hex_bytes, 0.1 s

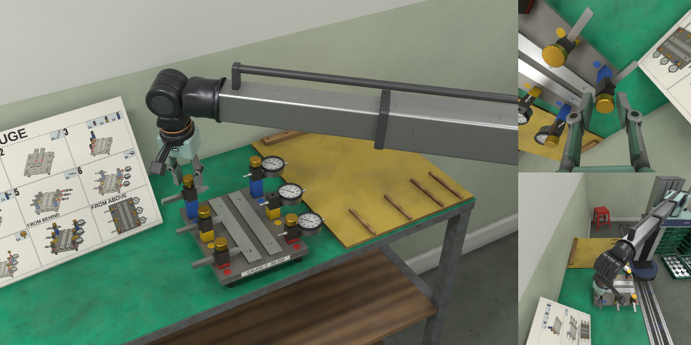R -171 778 1017, 5 99 14, -95 1 31, 34. Base. Camera 926, -2 60 80, 100 3 0

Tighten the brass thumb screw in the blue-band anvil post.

8008008007AA82D53EA5B800800800
